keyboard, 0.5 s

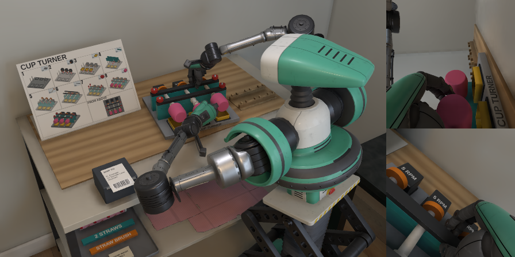R 6 959 1558, 1 100 2, -49 -2 87, 12, tips 19 37 122, 25 66 127, 7 64 128, -10 43 56, -22 42 51. L 32 972 1368, -18 47 86, -87 34 -36, 49, tips 15 -14 124, 24 -78 125, 5 -79 125, -10 -43 56, -22 -42 51. Base. Camera 1064, 0 61 80, 100 1 0

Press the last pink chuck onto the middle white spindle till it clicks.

R> x12 L> a3 w11 i1 q1 x15
